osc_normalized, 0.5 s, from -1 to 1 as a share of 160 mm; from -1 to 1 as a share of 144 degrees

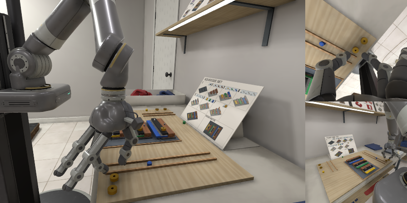R 417 -365 72, -2 -1 -100, -81 -58 2, 32, tips 0 -29 176, 30 124 157, 0 27 178, -30 125 157. Base. Camera 449 -776 341, 16 96 -23, 99 -16 4

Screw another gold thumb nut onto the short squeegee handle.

[-0.003, 0.003, -0.103, -0.001, -0.001, 0.000, 0.58, 0.000, 0.000, 0.000, 0.000, 0.000, 0.000, 0.000, 0.000, 0.000, 0.000, 0.000, 0.000, 0.000, 0.000, 0.000]
